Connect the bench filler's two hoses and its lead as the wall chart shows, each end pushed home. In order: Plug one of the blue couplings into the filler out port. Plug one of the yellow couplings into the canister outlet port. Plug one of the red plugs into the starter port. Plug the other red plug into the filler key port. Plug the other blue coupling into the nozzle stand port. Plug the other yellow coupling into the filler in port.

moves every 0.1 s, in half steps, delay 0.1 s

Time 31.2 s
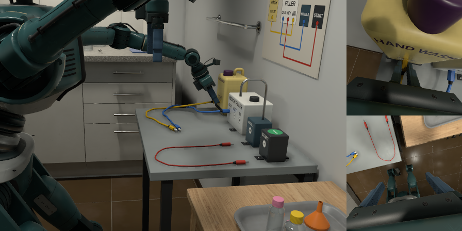C518 R488532467501600500516500401110e483491393 L547601618552585510519500402014e447534602

hold
hold
L498496499
L488480497
L477464492
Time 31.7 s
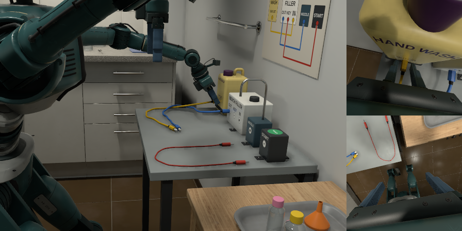C518 R488532467501600500516500401110e483491393 L547601617552585510519500402031e447534602

L471454467
L474456437499500502500
L486472411
L497492397e510484494
L504504389e528482484
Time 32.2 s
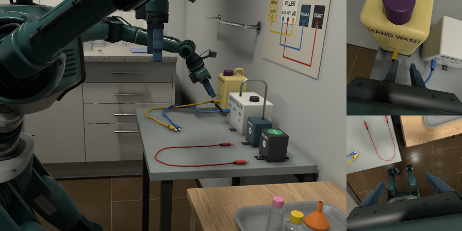C518 R488532467501600500516500401110e483491393 L542591606551585510519500402031e440529606

L507506387e535486479
L507508387501500503500
L506506386
L505508387
L506506388
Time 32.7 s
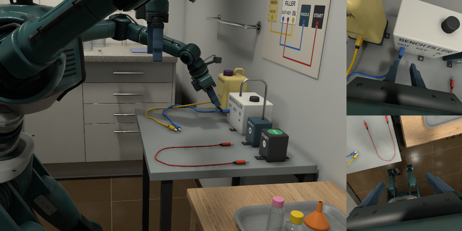C518 R488532467501600500517500401110e483491393 L543592576550586510519500402031e449526600

L506506388e551498455
L506506388e552494449
L506506388e553498443
L507506387e551502439
L506504388e550502434
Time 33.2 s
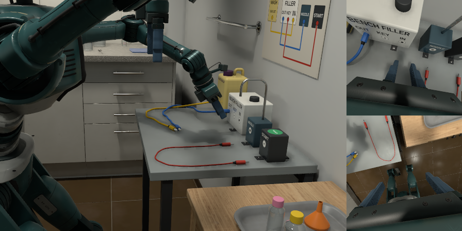C518 R488532467501600500516500401110e483491393 L545594547550586510519500402031e463526588

L506506388499498502500
L506506388
L506506386
L506504388e538510414
L506506393e532508412
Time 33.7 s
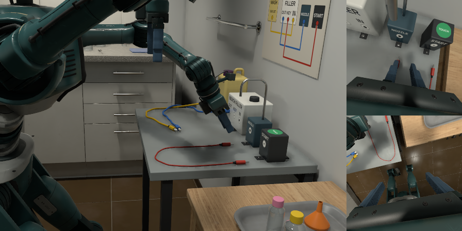C518 R488532467501600500516500401110e483491393 L547595517550586510521500402031e475528568

L505506404e525506417
L504506417e517508427
L504500437
L503500458
L502502476
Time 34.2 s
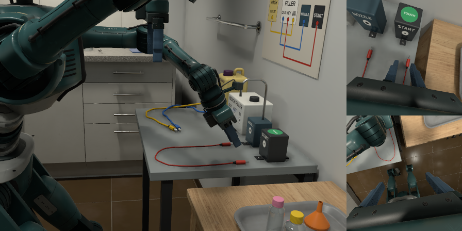C518 R488532467501600500516500401110e483491393 L548597493549586510521500402031e481530548

L500502488
L500500496
hold
hold
hold
L508518502501502498500
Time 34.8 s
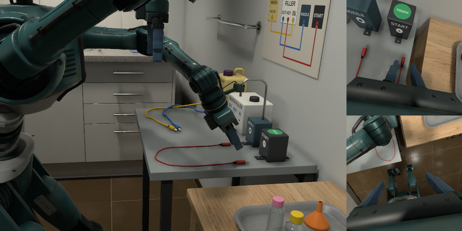C518 R488532467501600500517500401110e483491393 L548597490549586510520500402031e481531545

L516536505502502497500
L518550506500502496500
L514550504
L508542502
L504530500501500498500
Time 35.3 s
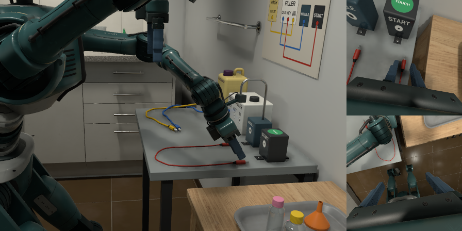C518 R488532467501600500516500401110e483491393 L551606491551585510519500402031e481537544

L502518501
L502510501
hold
hold
hold
